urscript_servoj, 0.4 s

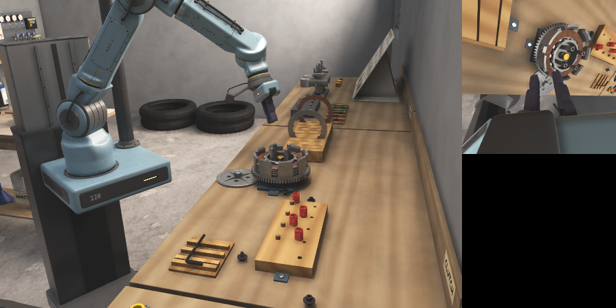R joints -32 30 18 99 -58 52 -4, 508 347 138, 43 -5 -90, 82 -39 42, 20. Torso joints 482. Base. Camera 1305 -438 460, -73 59 -35, 64 77 -5
servoj([-0.5505, 0.5261, 0.3164, 1.7216, -1.0075, 0.9119, -0.0658])
rq_move(184)
set_torso([0.482])
set_base([0.000, 0.000, 0.0000])

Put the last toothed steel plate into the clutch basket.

servoj([-0.5916, 0.5461, 0.3552, 1.6003, -0.8634, 0.9590, 0.1093])
rq_move(205)
set_base([0.000, 0.000, -0.0001])
